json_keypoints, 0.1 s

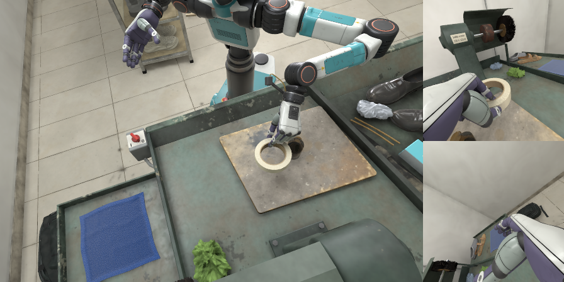R 549 -65 402, 73 67 -10, 60 -71 -38, 93, tips 15 -10 122, 21 103 119, 4 105 123, -13 105 119, -28 101 98. L 551 352 164, 38 -31 -87, -83 -53 -18, 0, tips 16 -38 122, 16 -63 122, 7 -33 70, -8 -29 64, -17 -31 57. Camera 953 431 904, -38 -30 -87, -45 89 -11
{"right": {"points": [460.9, -145.8, 413.4, 515.2, -25.2, 423.4, 582.8, -105.1, 380.5], "thumb": [14.8, -9.7, 122.0], "index": [21.3, 103.4, 119.1], "middle": [3.9, 105.1, 122.9], "ring": [-12.6, 105.4, 119.5], "little": [-28.4, 101.5, 98.4]}, "left": {"points": [505.1, 389.1, 268.5, 542.9, 346.6, 162.4, 559.5, 357.2, 166.0], "thumb": [15.8, -38.4, 121.5], "index": [15.7, -62.5, 122.2], "middle": [6.9, -32.9, 70.4], "ring": [-7.7, -28.9, 63.9], "little": [-17.2, -30.9, 56.6]}}

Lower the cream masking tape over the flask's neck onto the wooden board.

{"right": {"points": [460.9, -146.0, 413.4, 515.2, -25.4, 423.5, 582.8, -105.3, 380.5]}, "left": {"points": [464.0, 414.0, 273.9, 498.8, 369.5, 167.6, 516.1, 379.4, 171.0], "thumb": [22.3, -76.6, 96.2], "index": [24.4, -21.7, 101.6], "middle": [6.9, -32.9, 70.3], "ring": [-8.0, -28.7, 63.4], "little": [-16.7, -30.8, 57.7]}}
